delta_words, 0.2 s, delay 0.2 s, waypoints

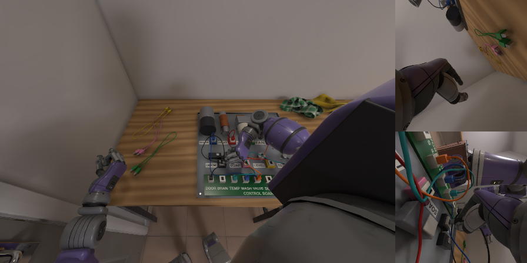R 117 511 272, -74 67 -6, -10 -20 -97, 5, tips 15 31 125, 16 58 126, 6 45 66, -10 41 59. L -322 409 237, -65 -4 76, -76 5 -65, 12, tips 15 -27 124, 15 -66 125, 6 -43 74, -10 -40 66. Base. Head -28 50. Camera 1409, 0 76 64, 100 0 0

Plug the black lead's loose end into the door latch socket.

R down 5 tipaway 0 close 5t501508498i501491497m500500500r500501499 L away 1 open 1t500500500i500500501m500501499r500500500 B500500500
